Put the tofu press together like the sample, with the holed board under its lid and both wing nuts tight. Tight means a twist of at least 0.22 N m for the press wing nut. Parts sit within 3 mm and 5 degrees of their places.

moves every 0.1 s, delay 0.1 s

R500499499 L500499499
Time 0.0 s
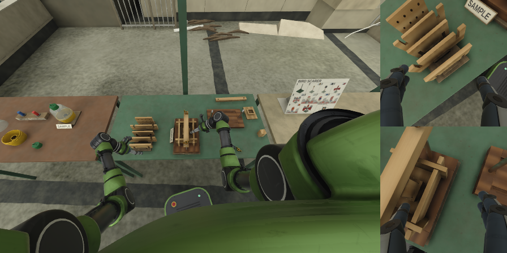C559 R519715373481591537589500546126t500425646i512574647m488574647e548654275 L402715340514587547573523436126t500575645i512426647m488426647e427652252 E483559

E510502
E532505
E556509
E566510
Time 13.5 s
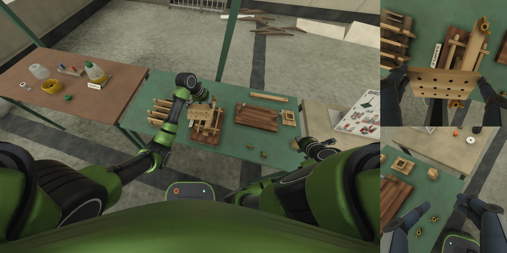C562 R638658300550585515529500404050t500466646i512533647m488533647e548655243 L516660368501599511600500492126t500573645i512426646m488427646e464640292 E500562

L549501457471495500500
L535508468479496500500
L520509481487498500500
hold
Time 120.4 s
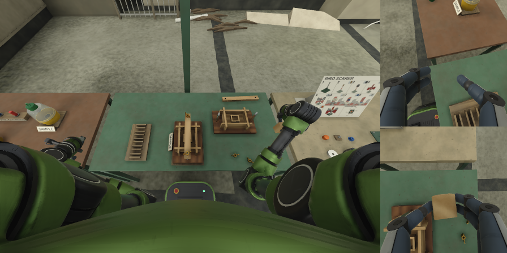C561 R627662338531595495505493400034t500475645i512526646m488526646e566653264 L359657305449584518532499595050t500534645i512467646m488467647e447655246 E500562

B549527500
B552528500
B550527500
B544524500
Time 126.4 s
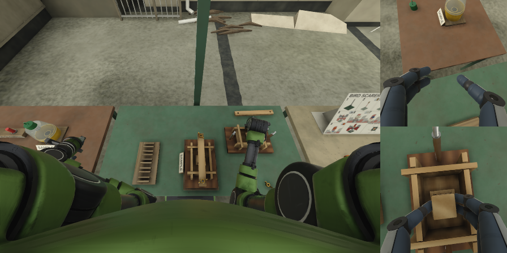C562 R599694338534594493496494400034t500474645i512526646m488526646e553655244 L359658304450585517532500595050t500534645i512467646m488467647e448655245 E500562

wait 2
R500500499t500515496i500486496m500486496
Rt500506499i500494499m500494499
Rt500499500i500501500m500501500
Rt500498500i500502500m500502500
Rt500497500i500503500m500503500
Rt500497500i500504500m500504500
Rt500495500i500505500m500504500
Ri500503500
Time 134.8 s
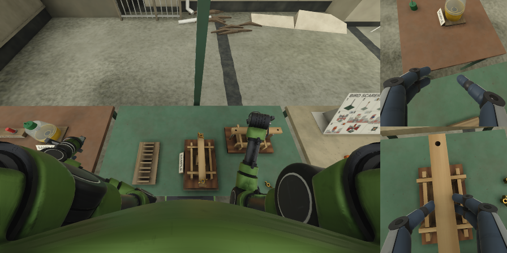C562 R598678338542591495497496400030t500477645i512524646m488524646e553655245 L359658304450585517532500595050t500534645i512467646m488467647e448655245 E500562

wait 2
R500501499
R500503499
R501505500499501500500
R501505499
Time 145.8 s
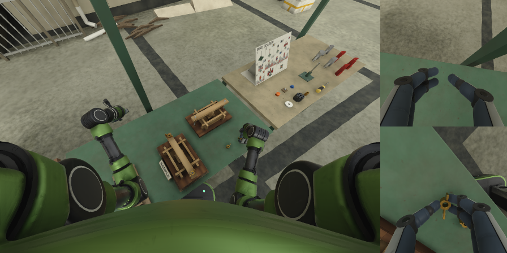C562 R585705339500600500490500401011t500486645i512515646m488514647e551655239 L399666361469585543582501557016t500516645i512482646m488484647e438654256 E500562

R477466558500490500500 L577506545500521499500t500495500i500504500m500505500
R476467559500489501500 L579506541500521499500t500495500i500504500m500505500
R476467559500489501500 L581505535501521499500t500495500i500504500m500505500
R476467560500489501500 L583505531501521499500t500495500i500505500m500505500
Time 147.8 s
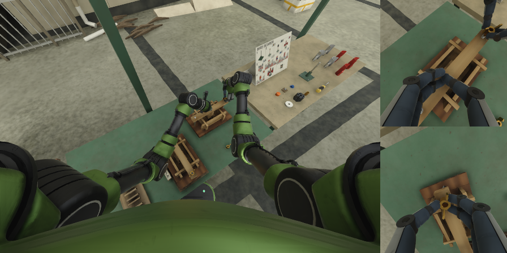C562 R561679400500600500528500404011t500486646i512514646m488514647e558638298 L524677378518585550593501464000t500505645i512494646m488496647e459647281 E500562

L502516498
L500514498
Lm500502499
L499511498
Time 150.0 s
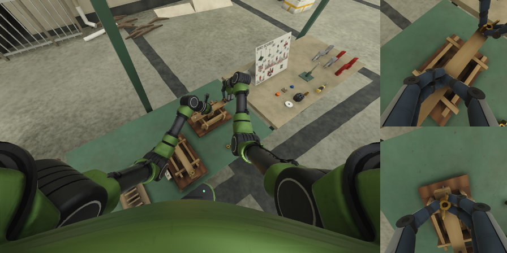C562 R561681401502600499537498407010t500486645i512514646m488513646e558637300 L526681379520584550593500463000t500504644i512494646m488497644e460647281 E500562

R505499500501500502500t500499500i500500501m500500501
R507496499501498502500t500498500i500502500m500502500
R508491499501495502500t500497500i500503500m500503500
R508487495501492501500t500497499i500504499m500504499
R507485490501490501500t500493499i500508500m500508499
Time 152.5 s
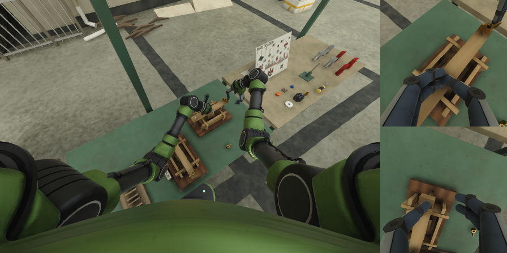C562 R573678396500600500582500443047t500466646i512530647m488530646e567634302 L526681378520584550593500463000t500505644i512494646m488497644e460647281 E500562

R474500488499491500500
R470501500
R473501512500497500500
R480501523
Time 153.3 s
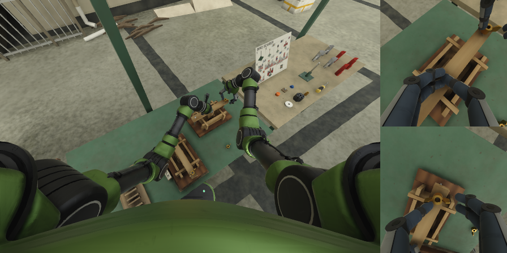C562 R563679399500600499588500453042t500471645i512530647m488530646e564632306 L526681379520584550593500463000t500505644i512494646m488497644e460647281 E500562

R530500502t500498500
R529499489
R521500477t500502500
R511500470
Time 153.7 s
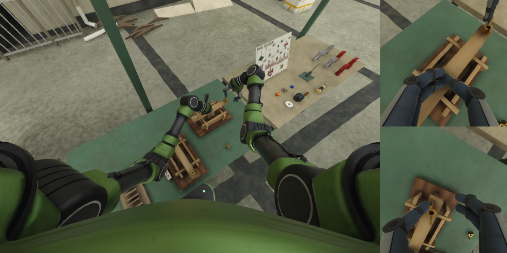C562 R571679401500600500588500453048t500465646i512530647m488530646e568629309 L526681378520584550593500463000t500505644i512494646m488497644e460647281 E500562

R497500469t500504499
R484501474t500505499
R475501483
R469501496t500502500
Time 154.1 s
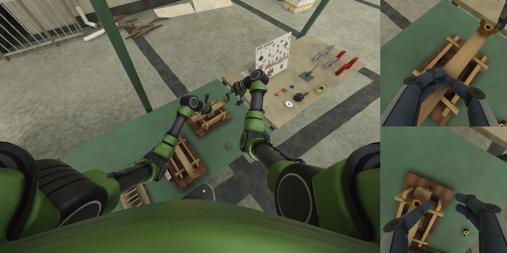C562 R572679392500600500588500453044t500468645i512530647m488530646e567636301 L526681379520584550593500463000t500505644i512494646m488497644e460647281 E500562

R471501507
R478500516
R486500518t500497501
R494500517t500496501
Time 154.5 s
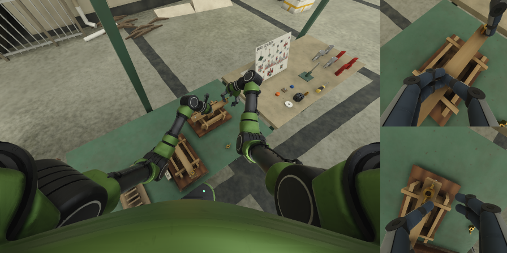C562 R564679393500600500588500453040t500473645i512530647m488530646e564636301 L526681379520584550593500463000t500505644i512494646m488497644e460647281 E500562

R498500513t500496501
R500500508t500496500
Rt500497500
hold
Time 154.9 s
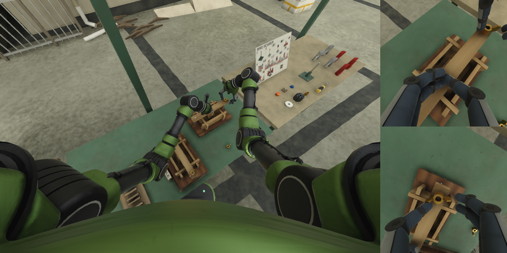C562 R562679397500600500588500453043t500470646i512530647m488530646e564633305 L526681379520584550593500463000t500505644i512494646m488497644e460647281 E500562

hold
hold
R502500504
R504500509
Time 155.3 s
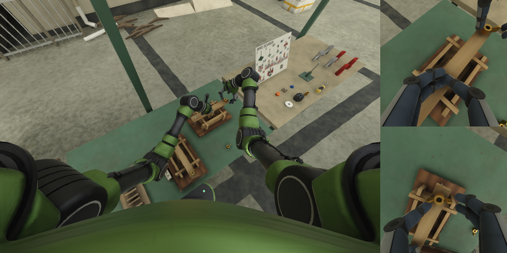C562 R562679398500600500588500453044t500468645i512530647m488530646e564633305 L526681379520584550593500463000t500505644i512494646m488497644e460647281 E500562

R509500513
R515500514
R523500510
R529500502
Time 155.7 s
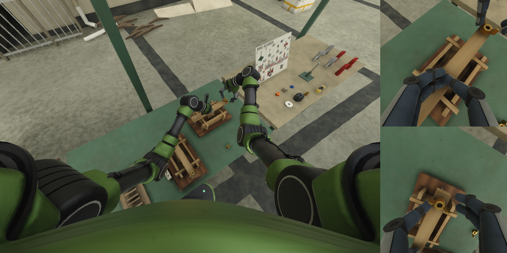C562 R565679401500600500588500453045t500467645i512530647m488530646e565630308 L526681379520584550593500463000t500505644i512494646m488497644e460647281 E500562

R529500491500497500500t500501500
R524500481500494500500t500503500
R513500474500492500500
R501500471500491500500t500504500 Lm500499502
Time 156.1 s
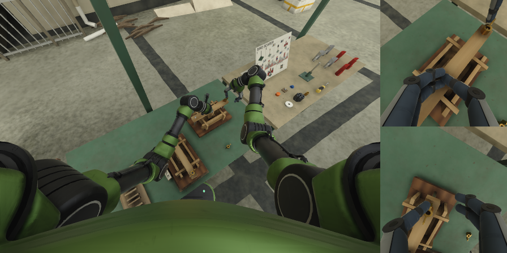C562 R573679400500600500589500455047t500466646i512530647m488530646e569629308 L526681378520584550593500463000t500505644i512494646m488497644e460647281 E500562

R487500475500490500500t500504500
R476501483500490500500t500504500
R470501497499489500500
R470501510499489500500
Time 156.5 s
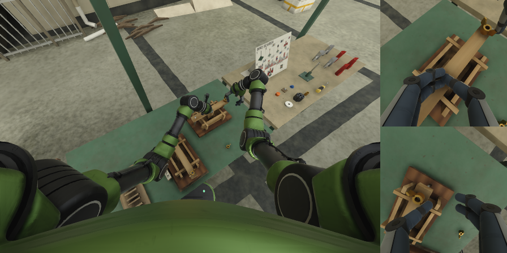C562 R571679392500600500593500464042t500471646i512530647m488530646e567634303 L526681379520584550593500463000t500505644i512494646m488496644e460647281 E500562

R478501523499490500500t500498500
R488500531500490500500t500496500
R503500533500490500500t500495500
R515499530501490500500t500495500
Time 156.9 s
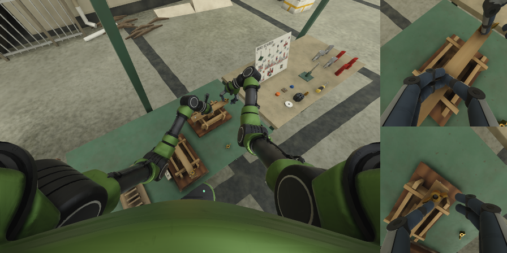C562 R564680397500600499597500475040t500473645i512530647m488530646e565630309 L526681379520584550593500463000t500505644i512494646m488497644e460647281 E500562

R526499519501490500500
R531499506501490500500
R530499492500490500500
R523500481500491500500
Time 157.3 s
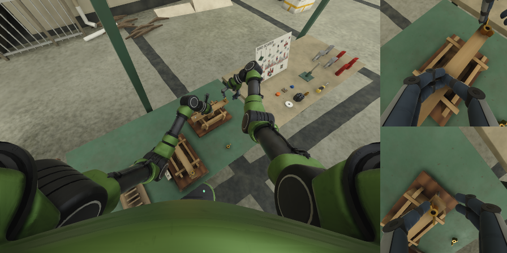C562 R570680404500600500599500486047t500466646i512530647m488530646e569619318 L526681378520584550593500463000t500505645i512494646m488497644e460647281 E500562

R512500474500491500500t500503500
R498501471500490500500t500504500
R484501476500490500500t500504500
R475501484499489500500
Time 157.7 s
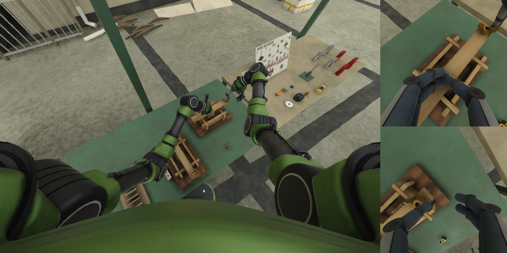C562 R574679398500600500600500496045t500468646i512530647m488530646e571624313 L526681378520584550593500463000t500505644i512494646m488497644e460647281 E500562

R472500496499490500500
R475500506499490500500
R482500512500490500500
R488500513500490500500t500504500i500495499m500496500
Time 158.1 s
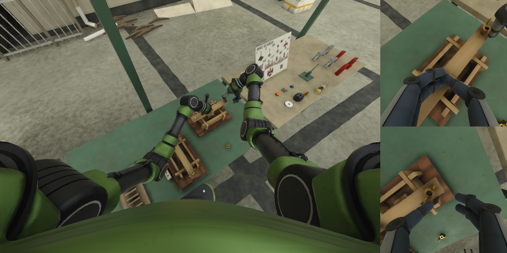C562 R567680396500600500600500507041t500472645i512530647m488530646e567626313 L526681379520584550593500463000t500505644i512494646m488496644e460647281 E500562

R492500510i500489499m500489500
R494499505500496500500t500505500i500494499
R495500502t500505500i500495500m500496500
R495500500t500504500i500496500m500497500
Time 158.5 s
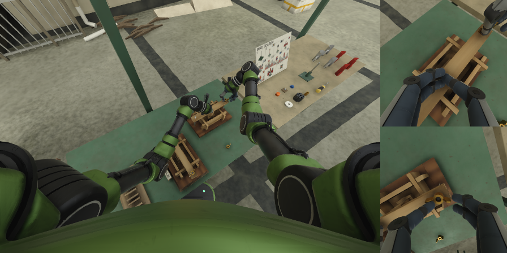C562 R564680399500600499599500516030t500475645i512523646m488522646e566621317 L526681379520584550593500463000t500505644i512494646m488497644e460647281 E500562

R495500500i500498500
R495501500t500506498i500495499m500495499
Rt500509497i500492498m500491498
R497501500t500509497i500491498
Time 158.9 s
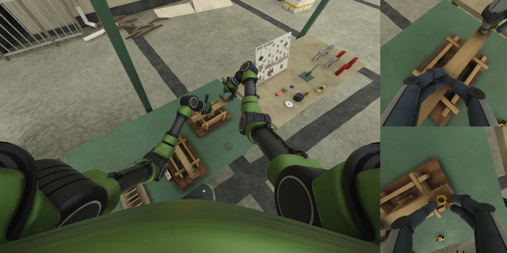C562 R562680399500600499599500517022t500480645i512521646m488519646e565621317 L526681379520584550593500463000t500505644i512494646m488497644e460647281 E500562

Rt500506498
Rt500503500i500497500m500499500
Rt500501501i500499500
Rt500500501
Rt500499500i500499500m500501501
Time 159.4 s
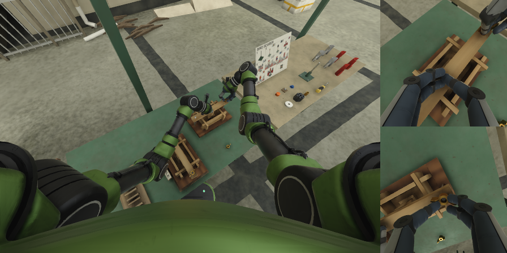C562 R562680399500600500599500517012t500485644i512515646m488513645e565622317 L526681379520584550593500463000t500505644i512494646m488497644e460647281 E500562

Rt500499500
R501500500500502500500i500500501m500502501
R500500500500507500500t500498501i500501501m500503501
R500500500500514500500t500496501i500504501m500505501
R499500500500520500500t500494501i500505500m500506501
R499500500500523500500t500494501i500505500m500505500
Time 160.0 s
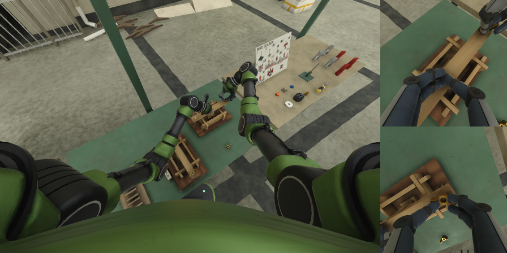C562 R562680399500600499600500509016t500483645i512517646m488516646e565623316 L526681379520584550593500463000t500505644i512494646m488497644e460647281 E500562

R499500500500524500500t500494501i500504500
R499500500501524500500i500504500m500502500
R499500500501524500500t500496501
R499500500500524500500
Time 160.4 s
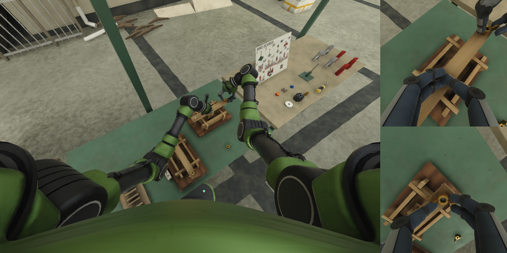C562 R561680399500600500599500484024t500479645i512520646m488520646e564627312 L526681379520584550593500463000t500505644i512494646m488497644e460647281 E500562

R499500500500524500500i500502501
R499500501500524500500t500497501i500502501
R499500501500524500500
R499500501500525500500
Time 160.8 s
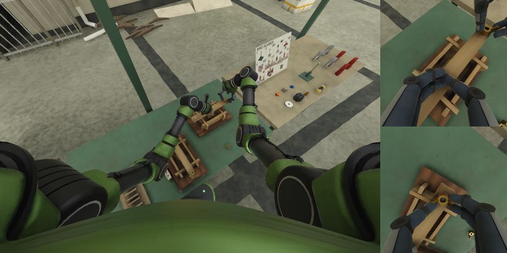C562 R561680399500600499591500459025t500478645i512521646m488520646e563631308 L526681379520584550593500463000t500505644i512494646m488497644e460647281 E500562

R499500501500525500500
R499500501501524500500
R500500501501518500500
hold
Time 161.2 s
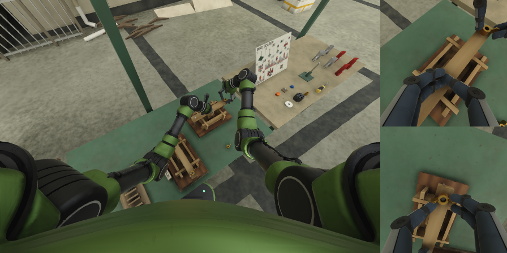C562 R560680399500600500579500438025t500478645i512521647m488520646e562634304 L526681379520584550593500463000t500505644i512494646m488497644e460647281 E500562

R500500500500500500500 L500500500500500500500
hold
Rt500496501
Ri500501501
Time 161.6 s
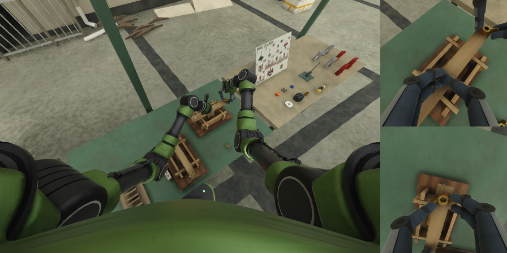C562 R560680399500600500578500437025t500478646i512521647m488520646e562635303 L526681379520584550593500463000t500505645i512494646m488497645e460647281 E500562

hold
R500499499500500500500
hold
Rt500497500
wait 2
R499499499500500500500
hold
Rt500498500i500501500
hold
R500499499500499500500t500494500i500506499m500505500
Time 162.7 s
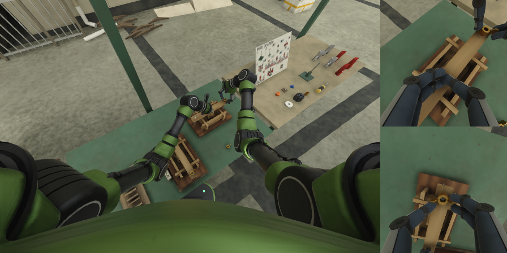C562 R560680398500600500578500438027t500477645i512521647m488520646e561635303 L526681378520584550593500463000t500505645i512494646m488497645e460647281 E500562

R500500500500496500500i500507499
R500500500500494500500t500494501i500508500m500504500
hold
R500495499t500497500 L499497499
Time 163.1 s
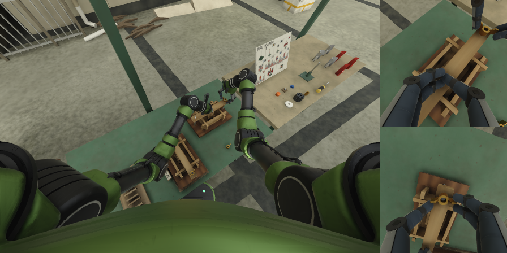C562 R560680399500600500581500441037t500471646i512527646m488525647e562634303 L526681378520584550593500463000t500505645i512494646m488497645e460647280 E500562

R500483499t500504499i500497500m500497500 L499486499
R505471493501501499500i500496499m500497499 L503479494499501501500t500500499
R518466479503503498500t500502500i500499500m500501500 L513479480495504502500t500507500i500495500m500493500
R532468463505506496500t500495500i500505500m500507500 L524490465490507504500t500515501i500487501m500484501
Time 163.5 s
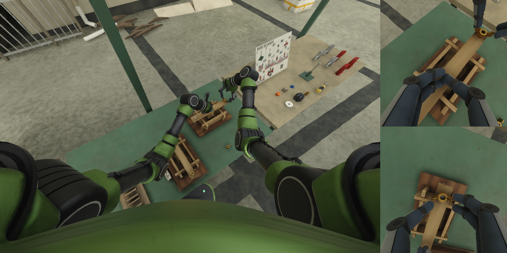C562 R561675397500600500581500442034t500474645i512526646m488523646e562634303 L527677377520585550593500462000t500505644i512494646m488496646e460647280 E500562

R543476450506508495500t500492500i500507500m500510500 L533504454487509506500t500518501i500484501m500482501
R548483444507510494500m500508500 L537516450486510507500m500486501
R551489441507511494500i500504500 L539524449486511508500
R551492441507511493500 L539527449486511508500
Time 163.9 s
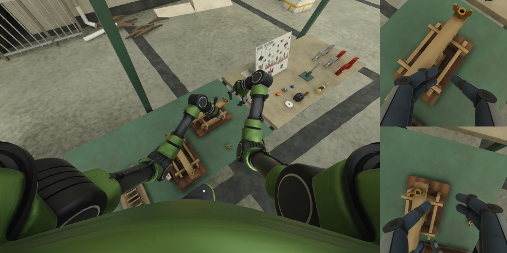C562 R574667384505600507576500435048t500467645i512532646m488532646e564642292 L536679364518591536589501454026t500523645i512480647m488479647e464646281 E500562

R551493441507511493500 L539528449486511508500
R551493441507510492500 L538529448486511508500
R551492441506510492500 L539529448486511508500t500499500m500501499
R551492441506511492500 L538529448486511509500
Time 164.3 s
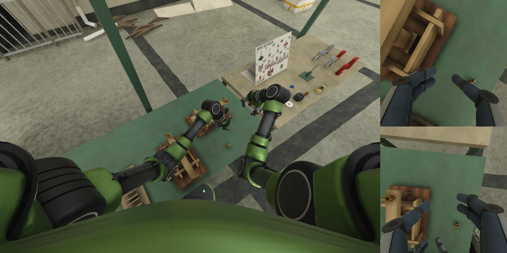C562 R590665365514598514568501427050t500466645i512533646m488532646e565649275 L549688348513597520583501444029t500524645i512478647m488477647e470644281 E500562

R551492441506511492500 L538528449487511509500
R551493441506511492500 L535526453488510509500
R551493442505511492500 L528521461491508507500
R551493442505511491500 L520515472493506505500
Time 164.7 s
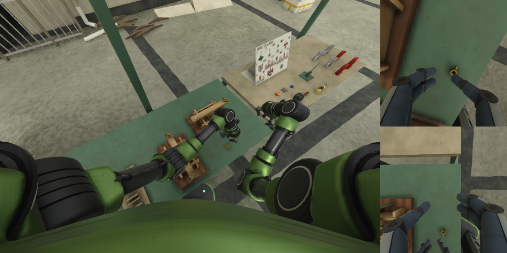C562 R607663347524595519559501419050t500466645i512533646m488532646e563653262 L560697332504600506575501434028t500523645i512478647m488479646e479640282 E500562

R551492442505511491500 L511508483496503503500
R551492442505510491500
R551492442504511491500
R550493442504511490500
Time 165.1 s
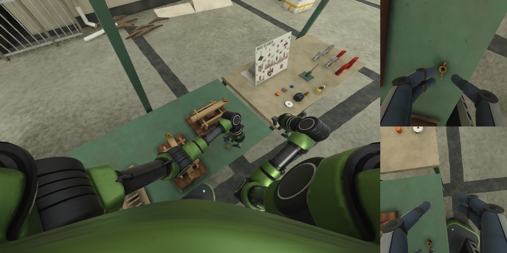C562 R623661329534592521550501413050t500466645i512533646m488532646e559654252 L564700327500600501573501432028t500523645i512478647m488479646e484637283 E500562

R550493443504511490500
R546493446503510491500
R539494455503508492500
R528496466502506494500
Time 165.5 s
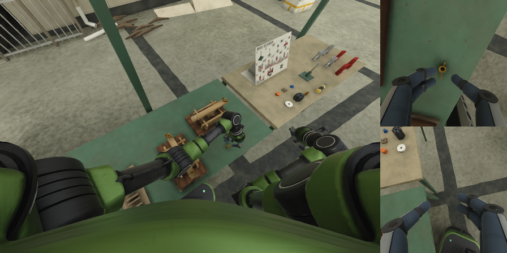C562 R639659312545587520540501408050t500466645i512533646m488532646e557655248 L564700327500600501573500432028t500523645i512478647m488479646e485637283 E500562

R516497480
R507498490
hold
hold
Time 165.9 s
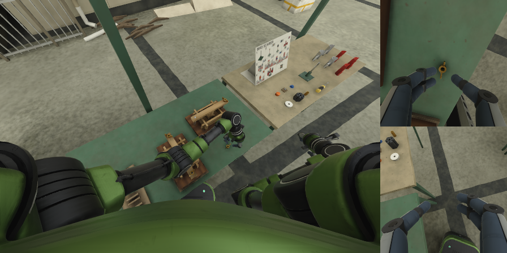C562 R645658306549585520536500407050t500466645i512533646m488532646e556655247 L564700327500600501573500432028t500523645i512478647m488479646e485637283 E500562

hold
hold
hold
R498499499
L498499499
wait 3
L498509498
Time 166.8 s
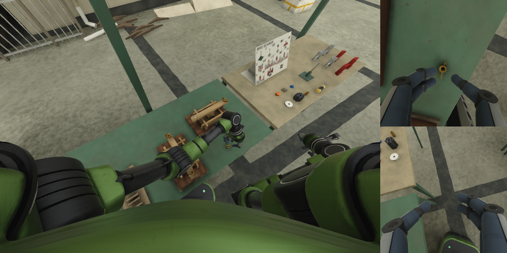C562 R645658305550585519536500407050t500466645i512533646m488532646e556655247 L564700327500600501573500432028t500523645i512478647m488479646e484637283 E500562

L497519497499500500500
L497527496
L497530497
L498529498500499500500
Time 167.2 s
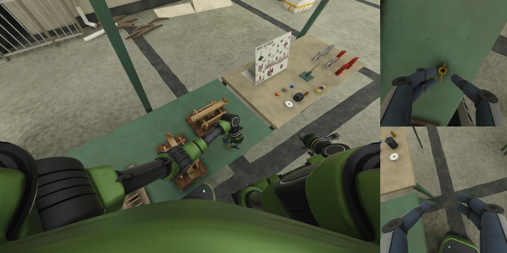C562 R645658305550585519536500407050t500466645i512533646m488532646e556655247 L563706326500600500573500432028t500523645i512478647m488479646e485637283 E500562

L498526499
L499518499
hold
hold
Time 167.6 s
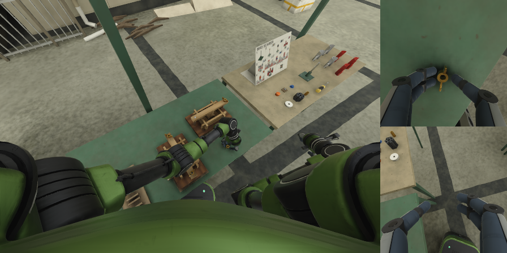C562 R645658305550585519536500407050t500466645i512533646m488532646e556655247 L563714326500600500574500432028t500523645i512478647m488479646e486636284 E500562

hold
hold
Lt500496500i500505500m500503500
Lt500489500i500512500m500511500
Lt500489500
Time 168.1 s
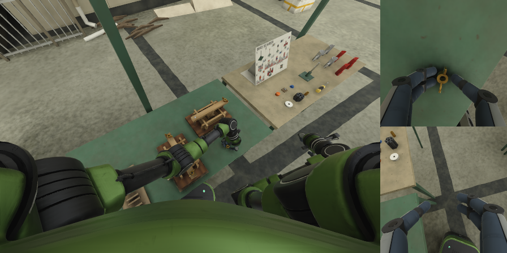C562 R645658306550585519536500407050t500466645i512533646m488532646e556655247 L563714326500600500574500432025t500521645i512479647m488480646e486635284 E500562

Lt500497499i500503499m500502500
Lt500494497i500504498m500505498
Lt500491495i500506496m500507496
L499500499
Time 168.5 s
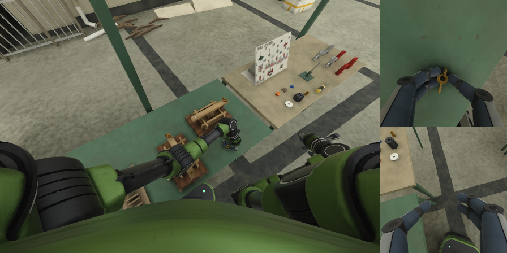C562 R645658306550585519536500407050t500466645i512533646m488532646e556655247 L563714326500600500574500432012t500515644i512486646m488485646e486635284 E500562

Lt500492497i500507498
R497499500t500504500i500496500m500496500 Lm500507498
R489500507500497500500t500505500i500495500
R477502516500493500500m500495500 Li500506498
